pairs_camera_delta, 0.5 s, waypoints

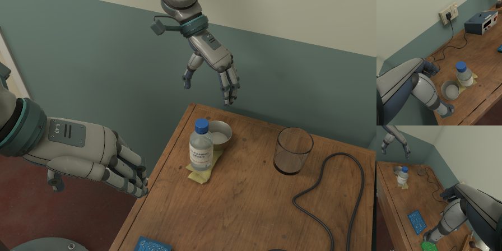R -123 74 497, 1 67 74, 99 -12 10, 93, tips 15 -10 122, 21 103 119, 4 105 123, -13 105 119, -28 101 98. L 44 -76 810, -9 78 62, -84 -40 37, 92, tips 15 6 122, 22 -100 120, 4 -101 123, -12 -102 119, -28 -99 100. Camera 709, -1 -67 -74

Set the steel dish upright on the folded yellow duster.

R: position x=+0 y=+0 z=+0 | L: position x=-11 y=-28 z=-15 rotation rx=+0.0 ry=-0.2 rz=+0.3 thumb thumb_x=+0 thumb_y=+0 thumb_z=+0 index index_x=+0 index_y=+0 index_z=+0 middle middle_x=+0 middle_y=+0 middle_z=+0 ring ring_x=+0 ring_y=+0 ring_z=+0 little little_x=+0 little_y=+0 little_z=+0
